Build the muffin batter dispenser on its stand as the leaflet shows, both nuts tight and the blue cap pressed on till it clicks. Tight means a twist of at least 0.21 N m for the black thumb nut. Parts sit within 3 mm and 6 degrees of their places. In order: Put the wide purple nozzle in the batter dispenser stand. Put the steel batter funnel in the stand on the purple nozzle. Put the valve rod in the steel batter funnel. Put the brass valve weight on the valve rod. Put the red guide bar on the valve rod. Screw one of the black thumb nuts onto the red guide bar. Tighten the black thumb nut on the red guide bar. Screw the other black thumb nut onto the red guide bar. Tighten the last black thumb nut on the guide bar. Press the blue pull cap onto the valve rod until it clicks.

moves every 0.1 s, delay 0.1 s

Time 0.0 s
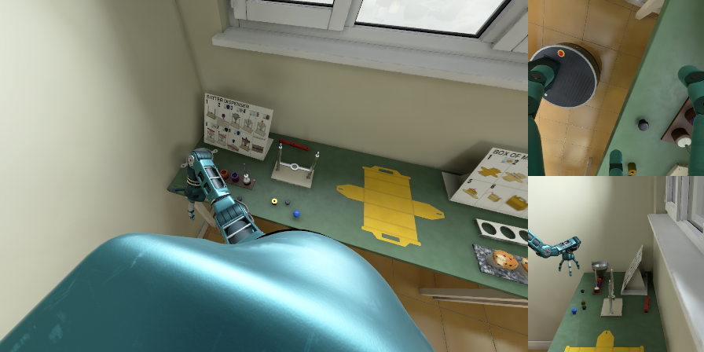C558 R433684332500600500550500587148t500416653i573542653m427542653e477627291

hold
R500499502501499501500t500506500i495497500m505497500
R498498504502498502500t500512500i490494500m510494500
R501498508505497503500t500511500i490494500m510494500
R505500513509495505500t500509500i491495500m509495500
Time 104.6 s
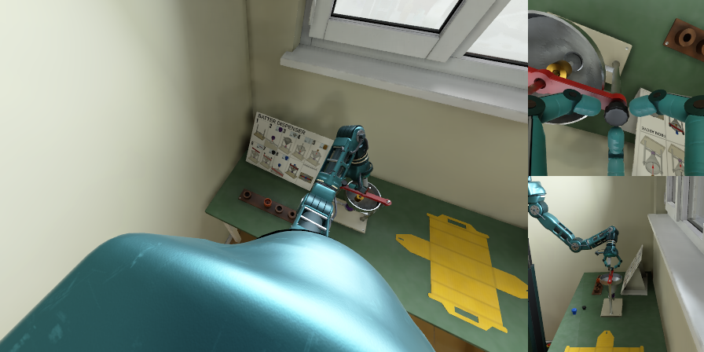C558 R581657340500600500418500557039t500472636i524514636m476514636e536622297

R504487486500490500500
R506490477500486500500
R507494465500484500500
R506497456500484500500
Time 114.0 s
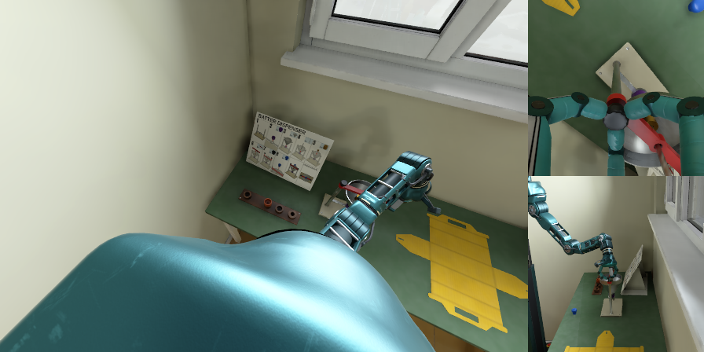C558 R622658321501600500401501514021t500481635i516509635m484509635e555619284

R500501500500502501500t500501499i497498499m503498499
R500500500500503500500t500499500i501500500m499500500
R501500501500504500500t500499500
R503501504t500498500i501501500m499501500
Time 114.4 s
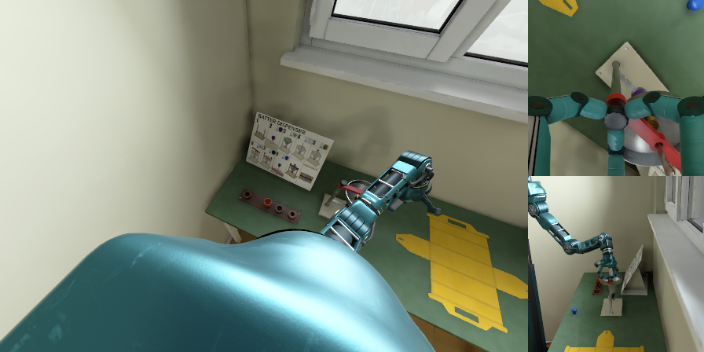C558 R622658321500600500401500516023t500480635i517510636m483510636e555618284

R505501508t500498500i502501500m498501500
R505501518t500495500i504502500m495503500
R500501526t500495501i503502500
R487501518i500500499
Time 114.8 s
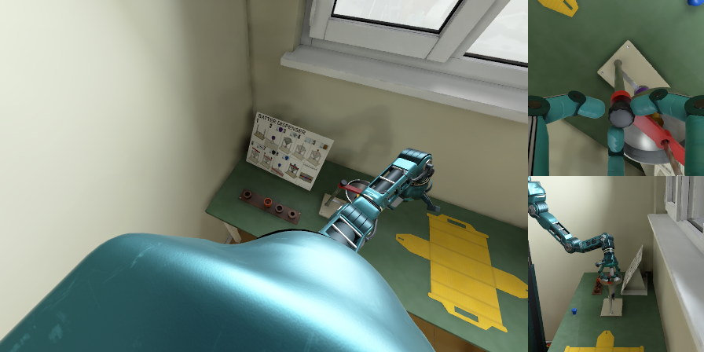C558 R624658324499600500402500518033t500477635i525514637m480511636e557615288

R478502502i496498499m498501501
R488502486
R502500478
R498500474
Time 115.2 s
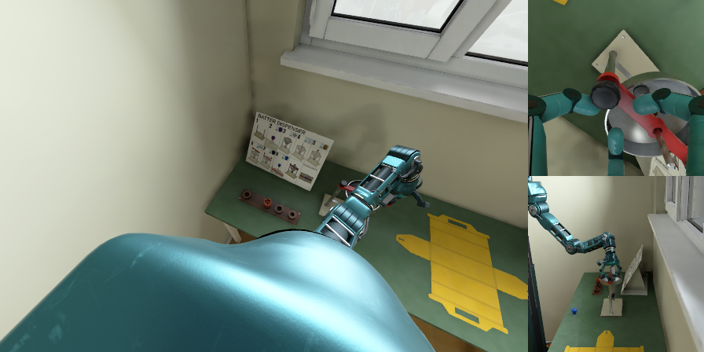C558 R617658325500600501402500518038t500473636i525514636m477513636e552619285

R487501473
R493501474
R509501479t500507497
R518499499t500503499
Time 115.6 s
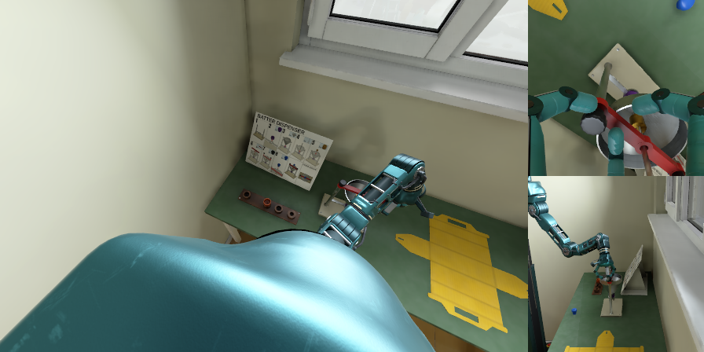C558 R616659317500600500402500518039t500471637i524514636m477513637e550624282

R518501516t500501500
R523500512t500499501
R530501500
R525502506
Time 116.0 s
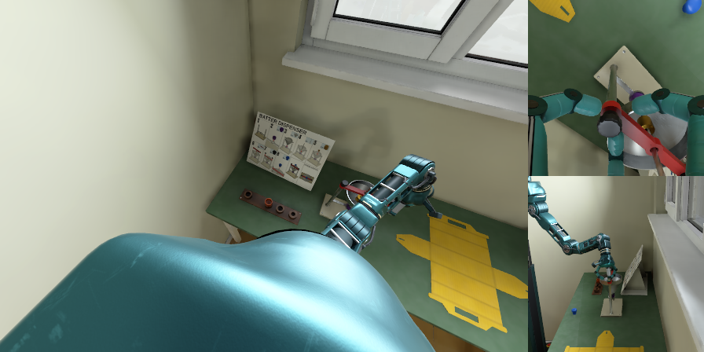C558 R626658317500600500402500517041t500473636i524514636m472516638e559617282

R512501518m505497498
R492498517
R477498509
R478500515
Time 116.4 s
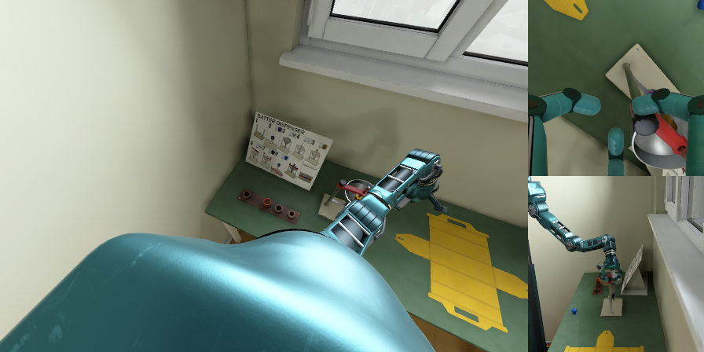C558 R628659323500600500402500518038t500473637i524514636m476514637e558613287

R485500526i498499500
R482501518i495497499
R477502501i493496498
R490502484i497498499
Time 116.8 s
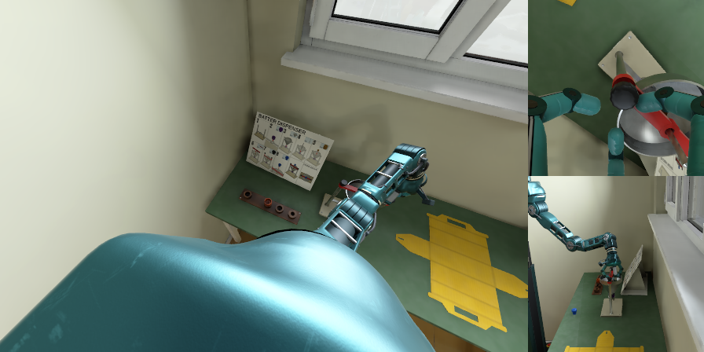C558 R619659328500600500402500518039t500473637i525514637m477513636e553618287

R505499476i499500500
R499499474
R486501473
R494501474t500506497
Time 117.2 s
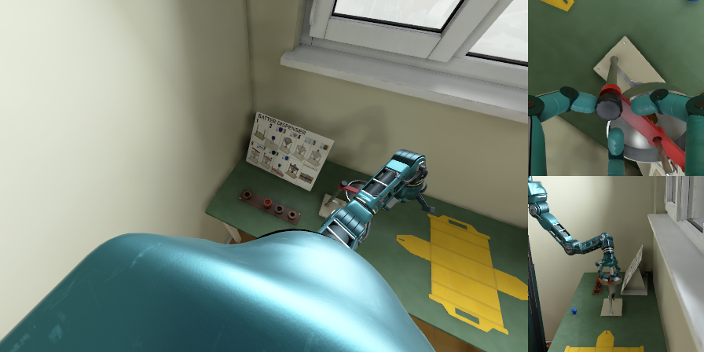C558 R618659321501600500402501518041t500468639i523513637m477513636e552621283

R509501480t500508497
R517499499t500503499
R517501516t500500501
R523501511t500499501
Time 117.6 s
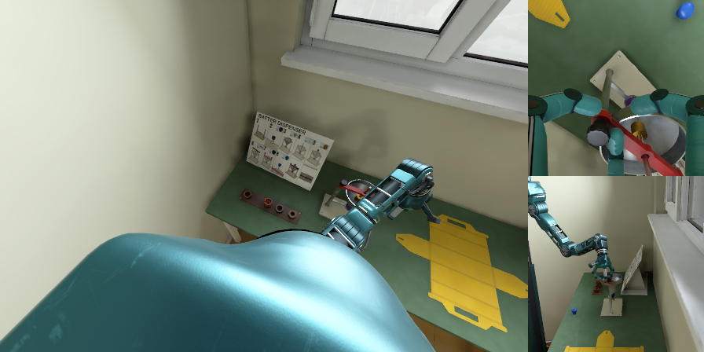C558 R621659315499600500402499518036t500474636i523513637m477513636e554622281

R530501499t500499500
R525501506
R512501519
R492499517
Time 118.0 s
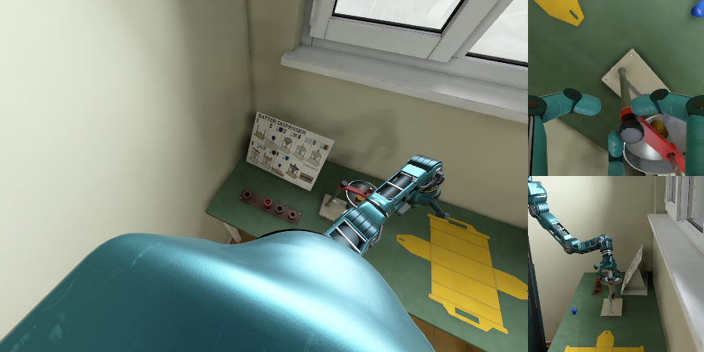C558 R628659318499600500402499518039t500473637i523513637m475515637e559615283

R477499508
R478500515
R484500526
R481500519i496498498
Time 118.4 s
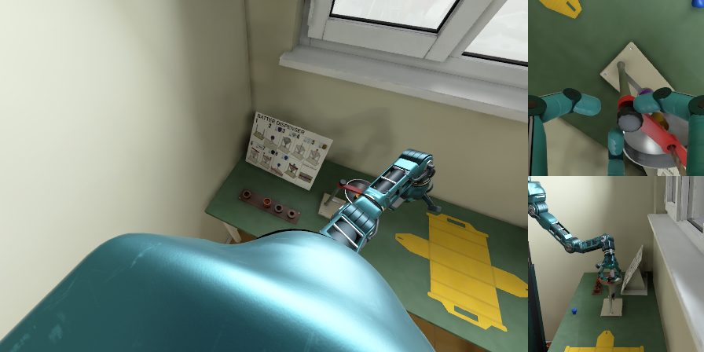C558 R624659324500600500402500518041t500473636i528516638m477513636e556615288

R477502502i493496496
R490503485i497498498
R505500476i499500500
R499499474
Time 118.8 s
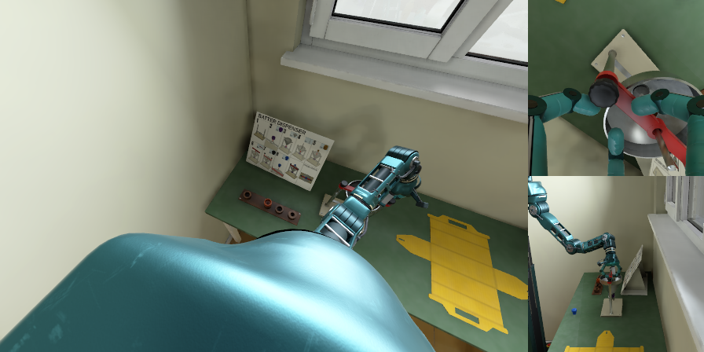C558 R617659325500600501402500518037t500473636i523513636m477513636e552619285

R486500472
R493501474t500505498
R509501479t500507497
R518500499t500503499
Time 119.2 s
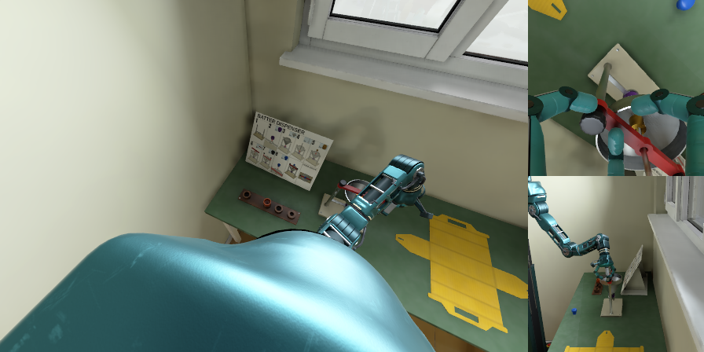C558 R616659317500600500402500518039t500471637i523513636m477513636e550624281

R517501516t500501500
R523500512t500499501m499501501
R531501500
R525502506
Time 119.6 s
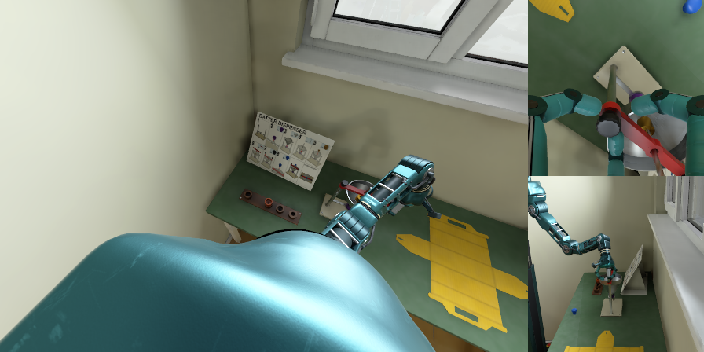C558 R624659318500600500402500517039t500474636i523513636m473515637e557619282

R512501519m506497498
R492498517
R477498508m501499500
R478500514
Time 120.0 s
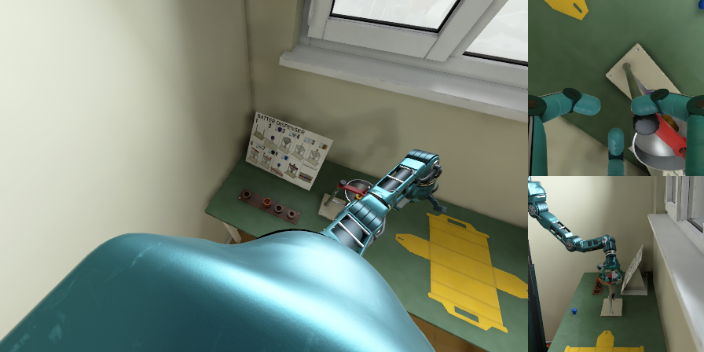C558 R628659323500600500402500518038t500472637i523513637m477514636e558613287

R485500527
R488501522
R488502507i493496498
R493502486
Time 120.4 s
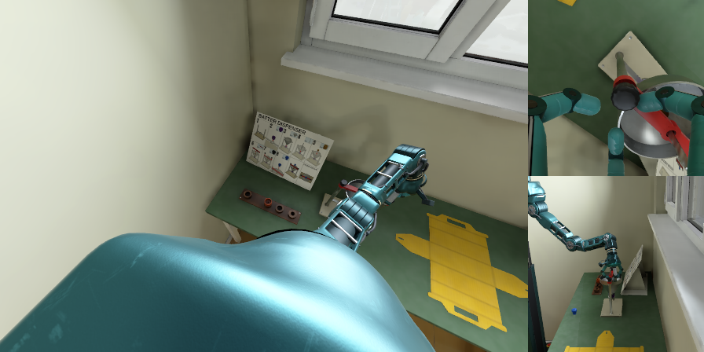C558 R621659328500600500402500518039t500473637i525514637m477513637e555615288

R499500474i499500500
R504499477
R507499489
hold
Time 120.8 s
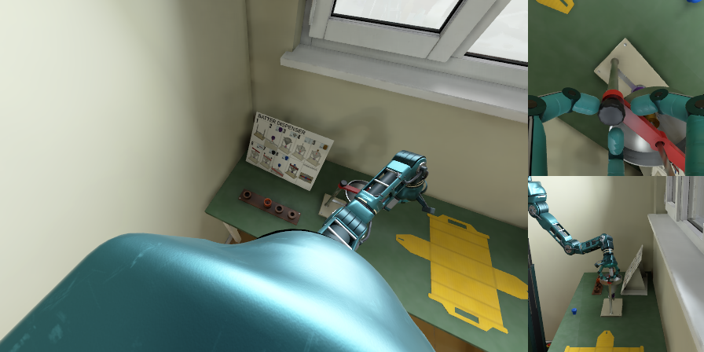C558 R620660322500600500402500518038t500472637i523513637m477513637e553619285

hold
R501501502
hold
R499499499
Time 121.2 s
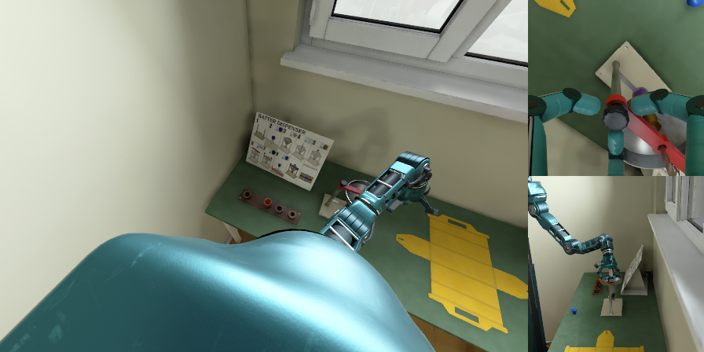C558 R622660321500600500402500518038t500472637i523513637m477513637e555618284

R495499500
R490499500
R483500495
R481500489
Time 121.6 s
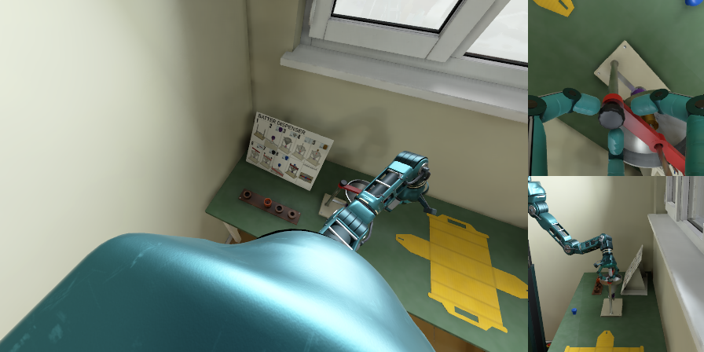C558 R620659321500600500402500518038t500472637i523513637m477513637e553620284

R494502481t500504498
R511501480t500506498
R518499497
R517500514t500501500
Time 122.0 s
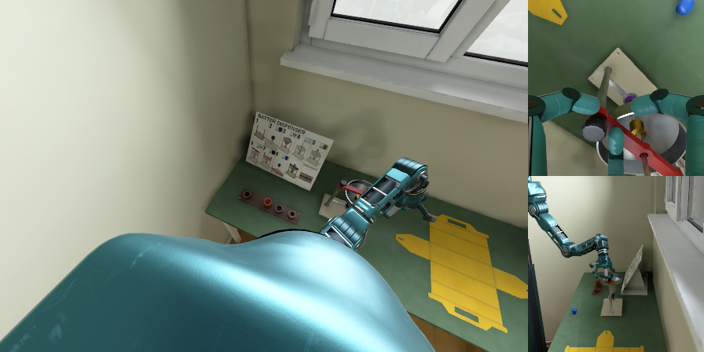C558 R620659314500600500402500518038t500473636i523513637m476514637e554622281

R523500511
R529501500t500499500m502499499
R524502506m504498498
R513501518m506497497
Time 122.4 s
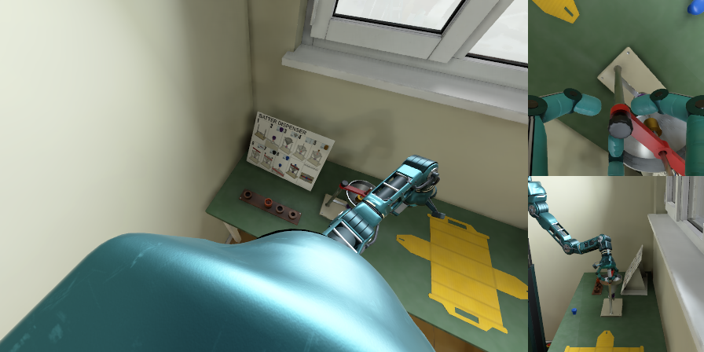C558 R627659317500600500402500518041t500473636i523513637m472516638e558617282

R492498517
R477498508m501500500
R478500514
R482500527m499500501
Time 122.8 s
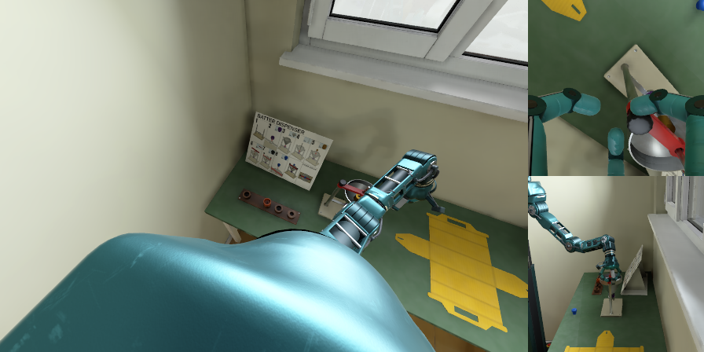C558 R625660323500600500402500518038t500472636i524514637m477513636e556615287

R478500521
R474502505i493496497
R489503487
R506500477
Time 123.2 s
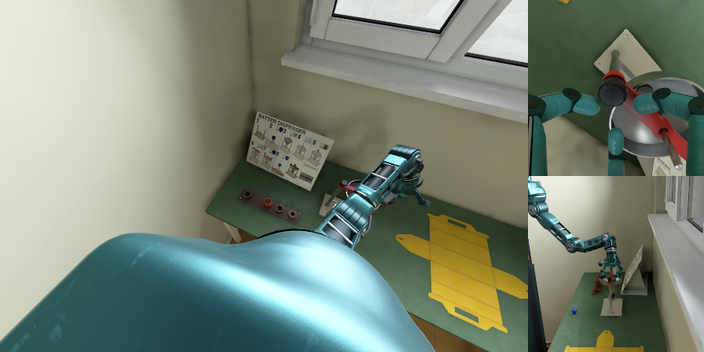C558 R618660327500600500402500518039t500472636i524514637m477514637e553618287

R500499473
R489500469
R492501465
R502502461
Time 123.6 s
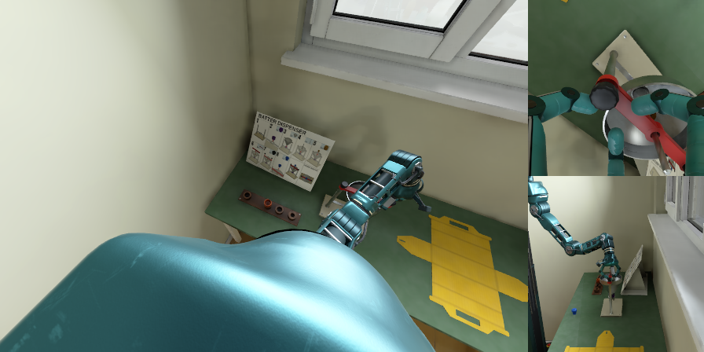C559 R616659322501600502401501515040t500469638i523514636m477514637e549622280

R513502466t500505499
R518501483t500508498
R526496504t500503499
R529499513t500500499m505497497
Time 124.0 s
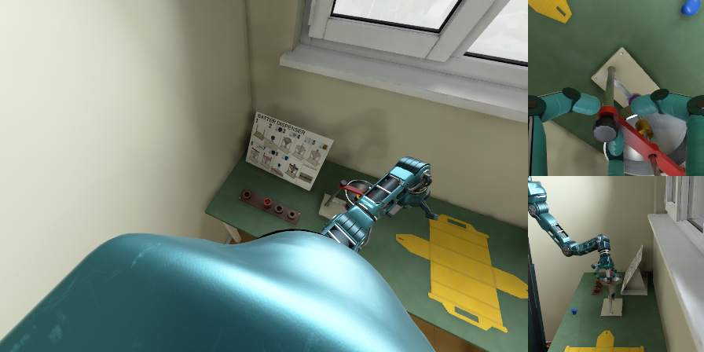C558 R621660318499600500401499517041t500473637i523513636m472516639e554621284

R516501518t500499500m509495495
R493503518m508495495
R478499518m502499499
R472498520m500500501
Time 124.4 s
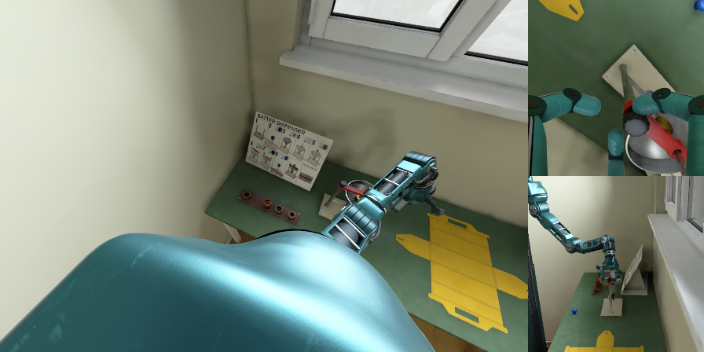C558 R625660320500600499402500518039t500473636i526515637m477513636e556615284

R478497507
R489500488i497498499m499501501
R496503474
R498504465t500504499
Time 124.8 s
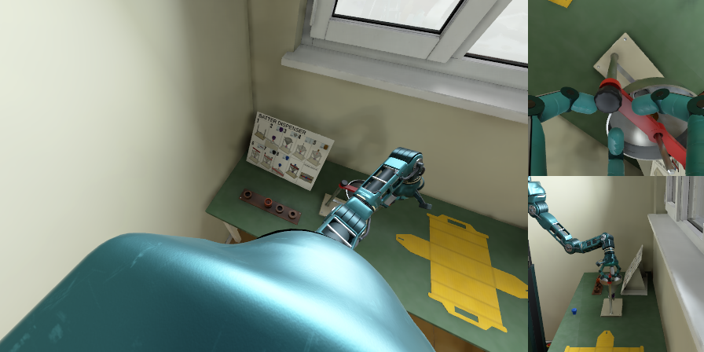C558 R620659324501600501402501518040t500469638i524514636m477513636e554619285

R505503472t500505499i501500500
R515498493t500506498
R525496507t500501499
R529498512t500499500
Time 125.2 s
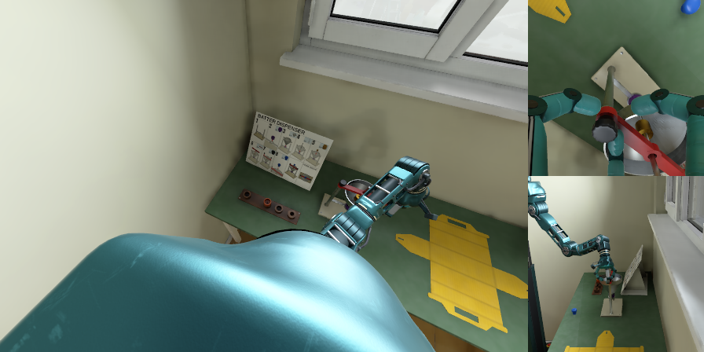C558 R621660318499600500402499518040t500474636i524514636m473516638e554621284

R515501515m507496496
R493502514
R483499503500498500500m501499499
R482498497501497499500i498499500m500500501
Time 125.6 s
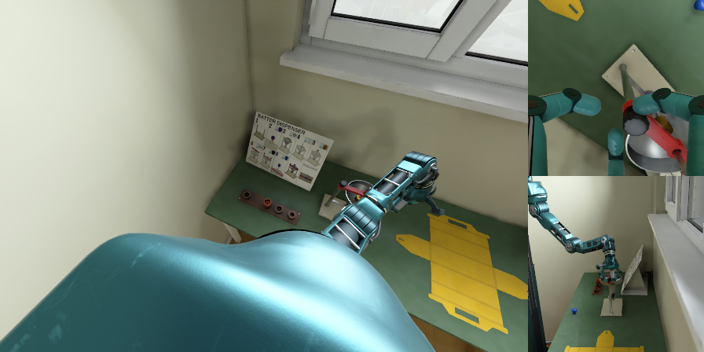C558 R625660321500600499402500518039t500473636i526515637m477513636e556615284

R488497498500498499500i498499500
Rm499500501
hold
hold
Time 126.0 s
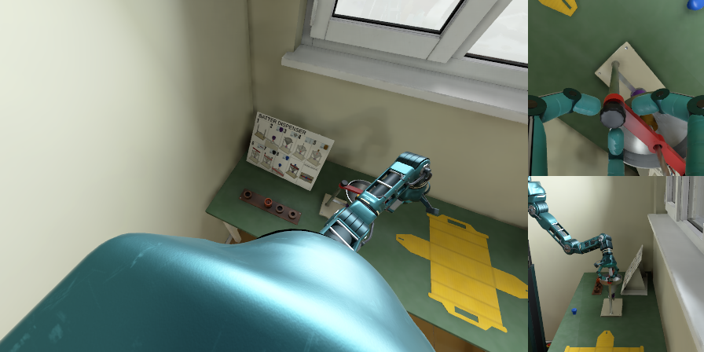C558 R623659321501600500401501515038t500473636i524514637m477513637e556619284

hold
R499499498
R497499499
R497499499
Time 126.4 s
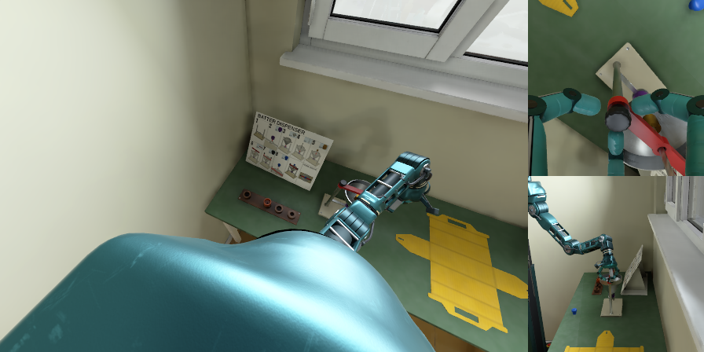C558 R622660321500600500401500515038t500473636i524514637m477514637e554619284

R499500499
hold
hold
hold
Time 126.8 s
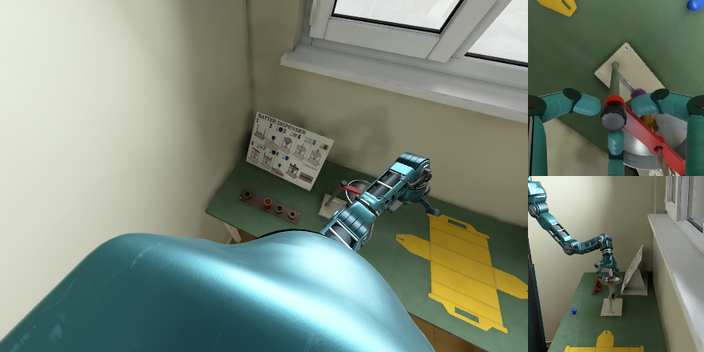C558 R622659320500600500401500515038t500473636i524514637m477514637e554619283

Rt500504500i496498500m504498500
Rt500505500i495497500
Rm505497500
Rt500503500i495497500m505497500
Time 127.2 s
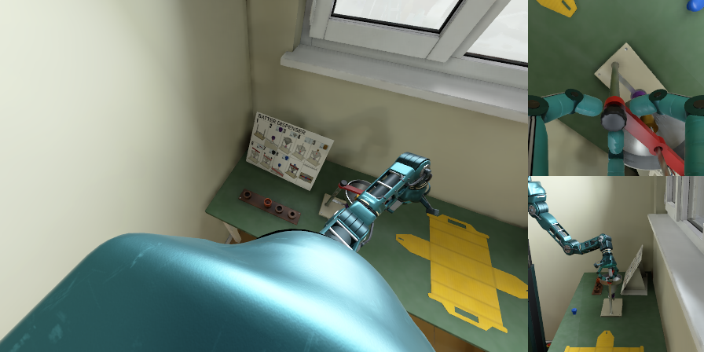C558 R622659320500600500401500515030t500477636i520512637m479512637e555619284

Rt500503500i495497500
Rt500501500i495497500m500500499
Rt500498500i495497500m500500499
Rt500502498i496498497m506497497
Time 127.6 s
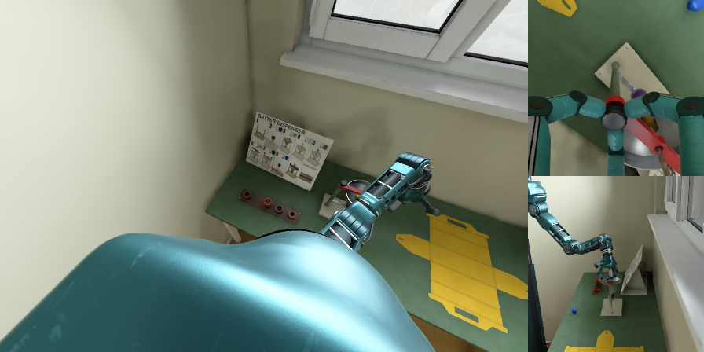C558 R622659320500600500401500515025t500478637i516509637m481511637e554619284

Rt500508496i491495493m512493493
Rt500508496i491495492
R501500500500503500500t500508496i490494492m512493492
R501500500500512500500i489494492m513493492
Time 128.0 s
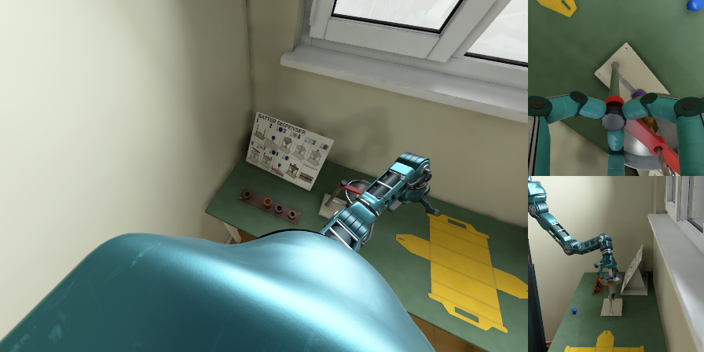C558 R622659320500600500401500515022t500479636i514508636m483510636e554619284

R501499500500520500500t500509495i488493491m514492491
R501500500500524500500t500510494i487492490m515491489
R501500500500525500500t500511493i485492489m517490488
R501499499500525500500i485491488
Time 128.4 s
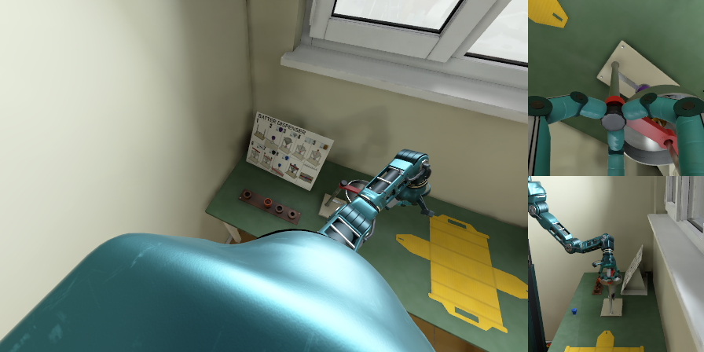C558 R622660320500600500408500538021t500480636i514508636m483510636e556616286

R501499499500525500500
R501499499500525500500
R501499499500526500500
R501500498500526501500
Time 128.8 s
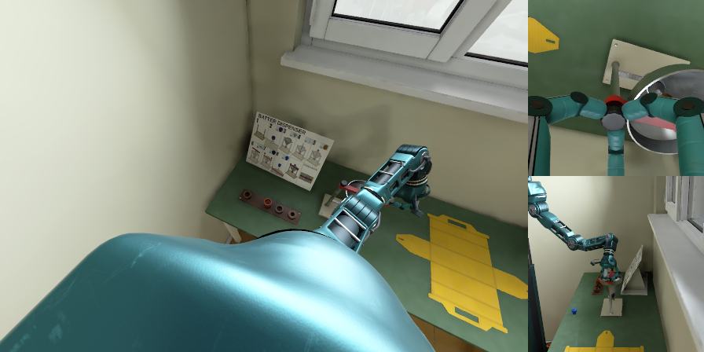C558 R622659320501600500430500571020t500480636i514508636m484510636e560608291

R501500498500526501500
R501500498500526500500
R502500498500524500500i487492490m517491488
R502500497500515501500
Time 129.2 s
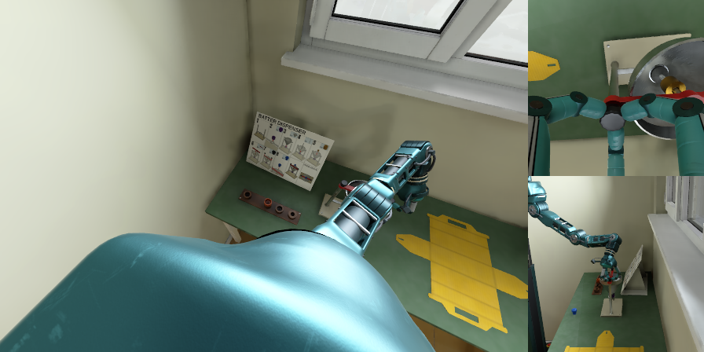C558 R622659321501600500455500589020t500479636i513508635m483510636e563601294

hold
hold
R500500499500500500500
hold
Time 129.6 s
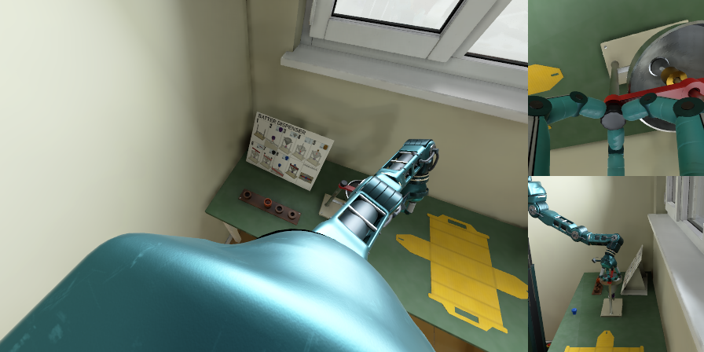C558 R622659321500600500465500594020t500479636i514508635m484509636e565596295

hold
hold
hold
R500500500500500500500
Rt500512492i487492491m516492488
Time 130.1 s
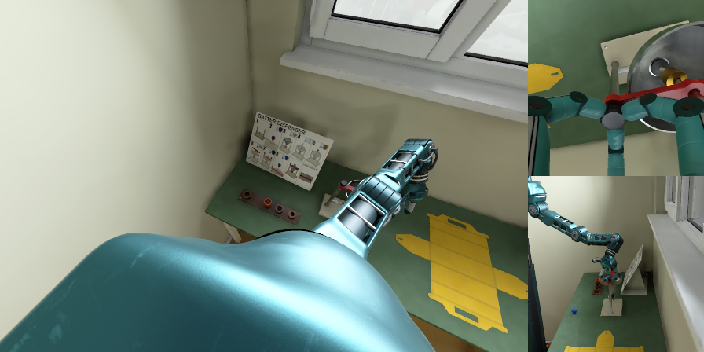C558 R622659321500600500464500593020t500479636i514508635m484509636e565596295

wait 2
Rt500508496i492495495m510495494
Rt500501499i498499499m502499499
Rt500499500i501500500m499500500
Rt500499500
Rt500498500i501501500m499501500
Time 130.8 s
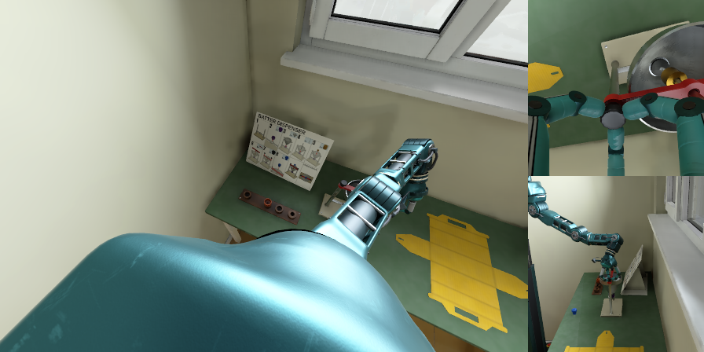C558 R622659321500600500464500593023t500477636i515509636m483510636e565596295

Ri502501500m498501500
Rt500494500i507504500m495503500
Rt500496500i508505500m494503500
Rt500498500i505503500m496502500
Rt500501500
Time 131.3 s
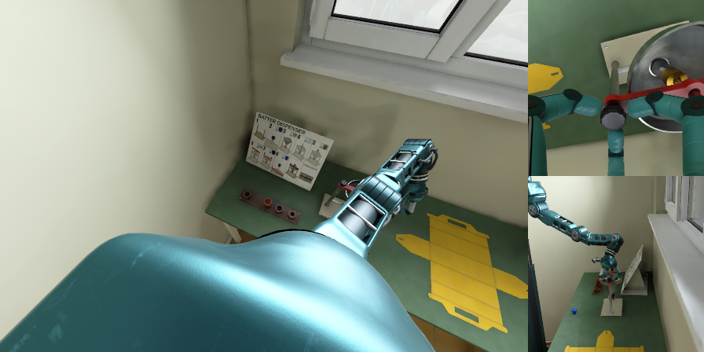C558 R621659321500600500464500593034t500472636i521512636m479512636e565596295

hold
Rt500501500
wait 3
R500500498500485500500
R501500497500467500500
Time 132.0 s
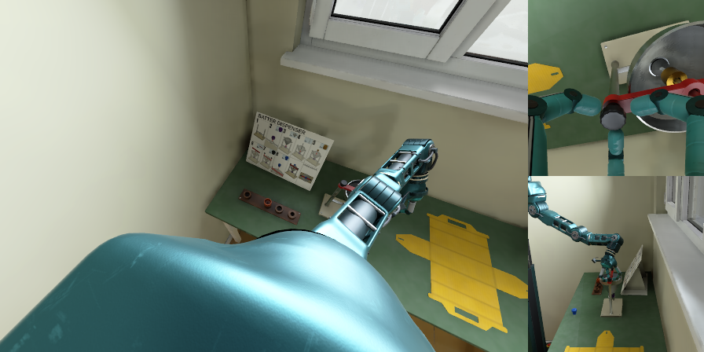C558 R621659321500600500462500593036t500473636i523513636m477513636e565596295

R500501497500456500500
R500500498500451500500
R499500499499462500500
R500500499499482499500
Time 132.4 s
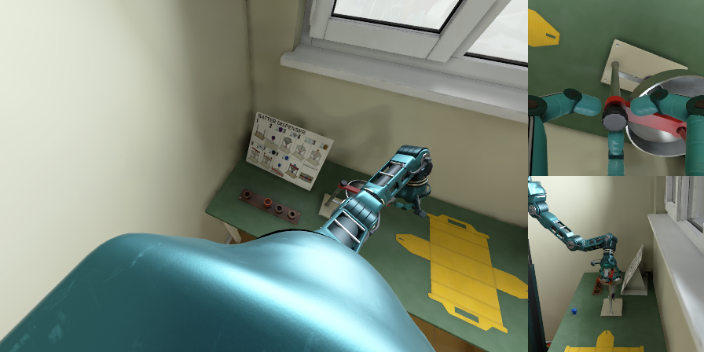C558 R622659320500600500415500552036t500473636i523513636m477513636e558612289

hold
hold
hold
hold
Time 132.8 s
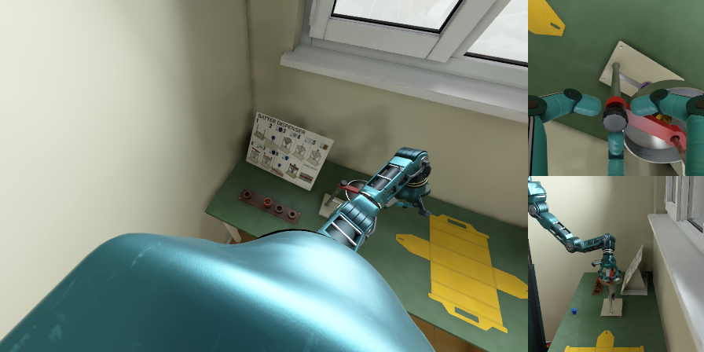C558 R622659320500600499411501545036t500473636i523513636m477513636e556615287

hold
R500500502
hold
hold
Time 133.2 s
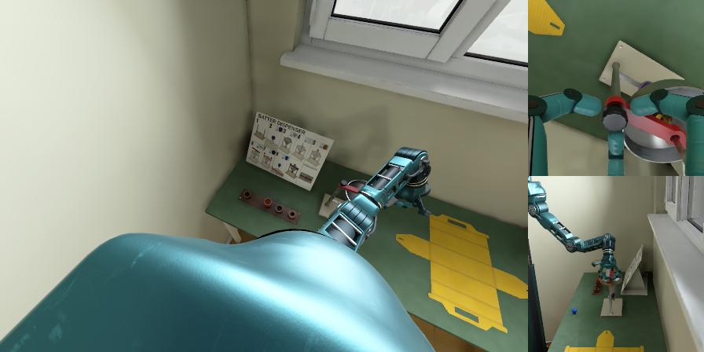C558 R622659321500600500411500545036t500473636i523513636m477513636e556615287

hold
hold
Rt500503500i498499500m502499500
Rt500505500i496498500m504498500
hold
